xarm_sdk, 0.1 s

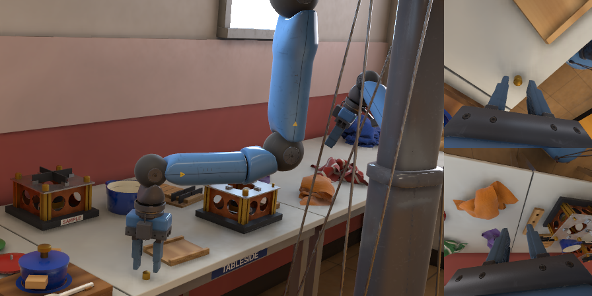R 417 -211 228, 32 28 -91, -67 74 0, 34. L 124 519 36, 0 0 -100, -60 -80 0, 36. Base. Camera -1047 978 613, 86 -46 -23, -46 -89 7
right.set_servo_cartesian([417.0, -211.4, 228.3, -179.8, 24.9, -138.1])
right.set_gripper_position(305)
left.set_servo_cartesian([123.9, 518.9, 35.5, -179.8, 0.2, -36.9])
left.set_gripper_position(328)
base.move(0.0, 0.0, 0.0)

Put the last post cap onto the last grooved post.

right.set_servo_cartesian([417.0, -211.4, 228.3, -179.9, 24.9, -138.0])
left.set_servo_cartesian([124.0, 518.9, 31.8, -179.9, 0.3, -37.1])
